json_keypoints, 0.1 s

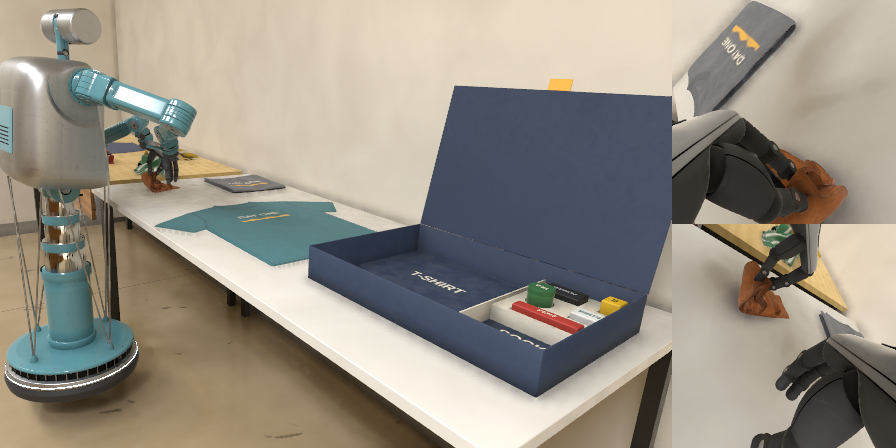R 356 -160 98, 0 0 -100, 68 73 0, 49, tips 15 15 124, 21 79 125, 4 78 125. L 411 74 80, -26 4 -97, -95 17 26, 3, tips 15 -33 126, 22 -51 126, 2 -50 126. Base. Camera -680 -1990 506, 71 65 -27, 68 -73 5
{"right": {"points": [356.7, -159.2, 217.6, 333.0, -184.6, 97.7, 379.7, -134.5, 97.4], "thumb": [15.4, 15.0, 124.2], "index": [21.1, 78.5, 125.0], "middle": [4.2, 78.5, 125.3]}, "left": {"points": [441.7, 68.7, 196.1, 400.2, 75.6, 83.2, 421.6, 71.7, 77.3], "thumb": [14.8, -32.6, 125.6], "index": [22.1, -50.8, 125.6], "middle": [1.6, -49.5, 126.0]}, "base": [0.0, 0.0, 0.000]}

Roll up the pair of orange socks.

{"left": {"points": [462.4, 66.0, 198.5, 412.3, 74.2, 89.3, 430.8, 71.2, 82.4], "thumb": [18.1, -64.8, 112.5], "index": [19.0, -32.9, 116.8], "middle": [4.8, -38.5, 119.9]}}
